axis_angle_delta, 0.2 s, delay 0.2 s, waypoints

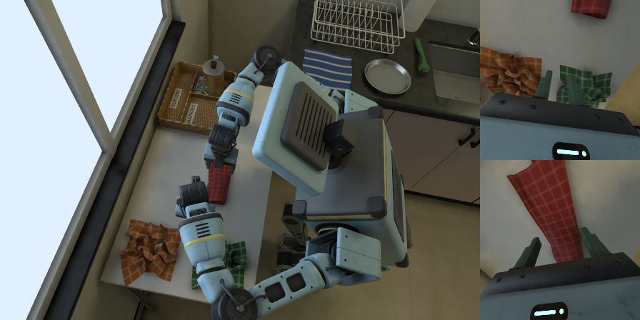R 471 -46 58, 0 0 -100, -100 1 0, 78. L 500 188 104, 0 -1 -100, -100 1 0, 30. Base. Camera 369 554 1183, 3 -50 -87, -98 -19 7

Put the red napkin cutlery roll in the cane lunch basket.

right position: -0.3 0.4 -3.3
left position: 0.0 -0.1 0.0
base: 0.0 0.0 0.0
